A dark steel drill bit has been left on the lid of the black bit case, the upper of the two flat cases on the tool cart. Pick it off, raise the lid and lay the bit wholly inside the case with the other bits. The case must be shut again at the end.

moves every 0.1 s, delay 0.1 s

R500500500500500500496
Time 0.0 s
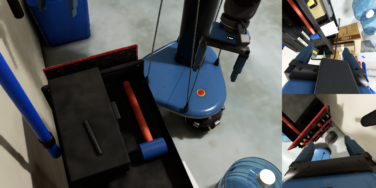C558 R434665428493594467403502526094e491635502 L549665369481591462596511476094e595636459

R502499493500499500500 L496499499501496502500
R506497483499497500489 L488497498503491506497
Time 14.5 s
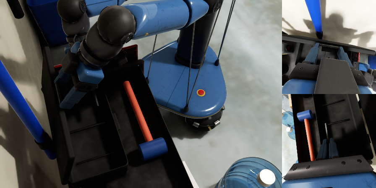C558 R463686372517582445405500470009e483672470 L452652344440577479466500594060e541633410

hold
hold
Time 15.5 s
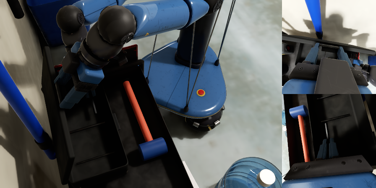C558 R461696371517582446405500470009e483673471 L452652344440577479467500594060e541633410

R498509500499500500513
R499504500
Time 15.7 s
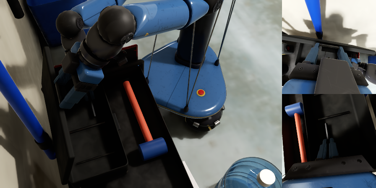C558 R459700370517582445405500470009e483673472 L452652344440577479467500594060e541633410

hold
hold
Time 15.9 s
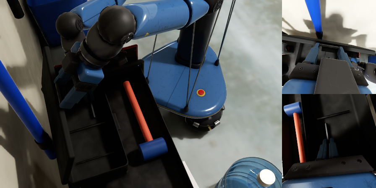C558 R459701370518582445405500470012e482674472 L452652344439577479467500594060e541633410

hold
hold
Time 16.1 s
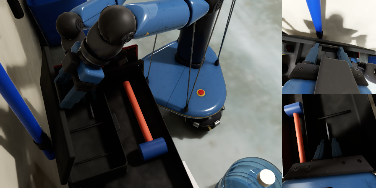C558 R459701370517581445405500470021e482674472 L452652344439576478466500594060e541633410

hold
hold
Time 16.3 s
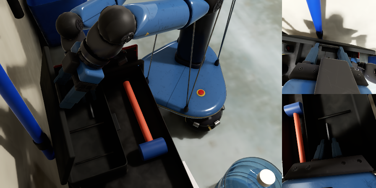C558 R459701370517581445405500470021e482674472 L452652344439577478466500594060e541633410

R502496501
R503489502
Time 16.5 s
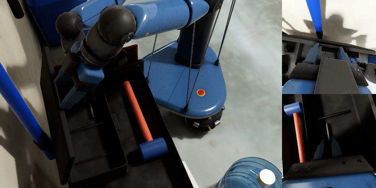C558 R459701370517581445405500470022e483674472 L452652344439577478466500594060e541633410

R505477502
R508468503501500500507 L502498500
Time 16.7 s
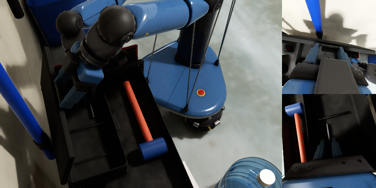C558 R460698371517582445405500470022e483673472 L452652344440577479467500594060e541633410

R514462507 L505499502
R519460511500500500520 L510501504
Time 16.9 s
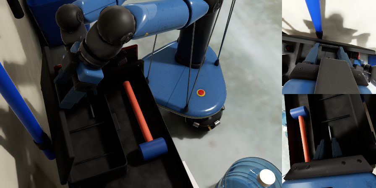C558 R462690371517582445405500470022e483673470 L452652344439577479466500594060e542634410

R525462515 L519506507
R530463518500500500532 L526510509
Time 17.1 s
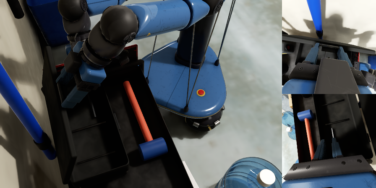C558 R466681374517582445405500470030e484673470 L455652345439576479466500594060e544639411

R531464519 L531518511
R530467518500499499509 L533525512
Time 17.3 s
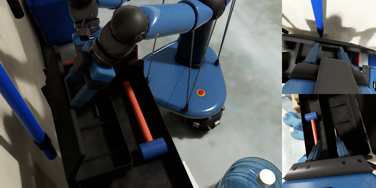C558 R473673378517582445404500470054e486673470 L461655347438576478466500594060e548646413

R523475514 L532531511
R515483509 L528535510
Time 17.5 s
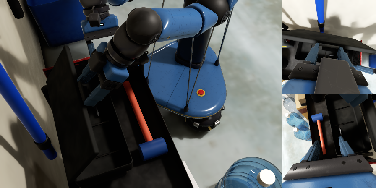C558 R478668381517581445405500470060e487673470 L467658349438576478466500594060e551650415

R507492504501500500500 L524538509
L520540508
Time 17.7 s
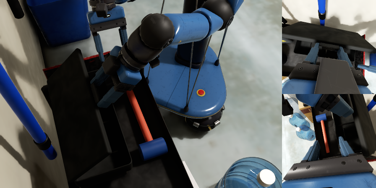C558 R482663384518581445405500470060e488673469 L475667352438576478466499594060e558660420

R500500500 L517542506
L514541505
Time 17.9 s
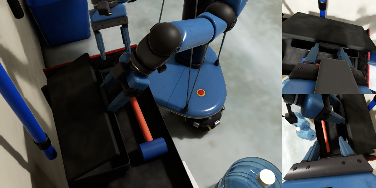C558 R482663384517582445405500470060e488673469 L479676354439576479467499594060e562665423

L509532503
L505522502
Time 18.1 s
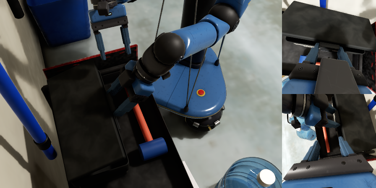C558 R482663384517582445405500470060e488673469 L481682354439576479467499594060e564667424

R499500500 L502515501
L501512501
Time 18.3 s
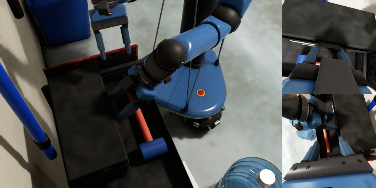C558 R482663384517582445405500470060e488673469 L482688355439576479467500594060e566669426

L501509500
L501507500
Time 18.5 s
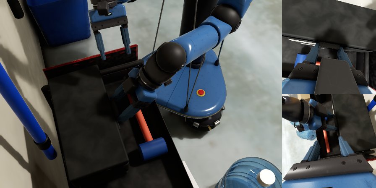C558 R482663384518582445405500470060e488673469 L482690355439576479467500594060e566669427

L500503500
hold
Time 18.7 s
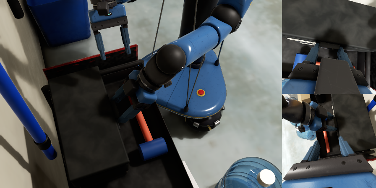C558 R482663384518582445405500470060e488673469 L483692355439576479467500594060e567670427

hold
L500499500500500500516
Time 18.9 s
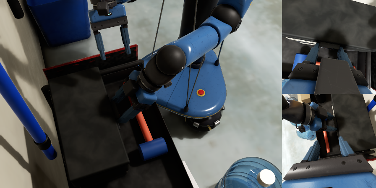C558 R482663384518582445405500470060e488673469 L483692355439576479467500594060e567670427

hold
hold
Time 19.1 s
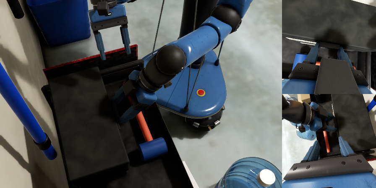C558 R482663384518582445405500470060e488673469 L483692355439576479467500594065e567670427

hold
hold
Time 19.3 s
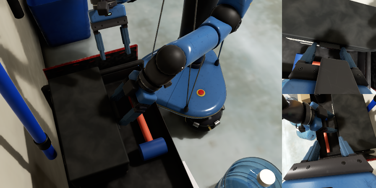C558 R482663384518582445405500470060e488673469 L483692355439576479467500594076e567669427

hold
L503497501500500500503
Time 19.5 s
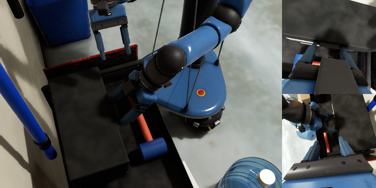C558 R482663384518582445405500470060e488673469 L483692355439576479467500594076e567670427

L507492503
L513486505500500500506
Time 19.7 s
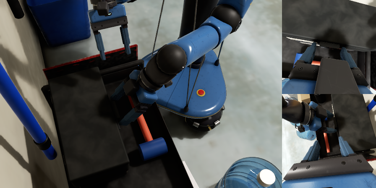C558 R482663384518582445405500470060e488673469 L483691355439576479467500594079e567670427

L519481507
L522478508500500500507
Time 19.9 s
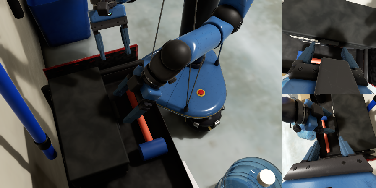C558 R482663384518582445405500470060e488673469 L487688356439576479467500594085e568671428

L522477508
L518480507
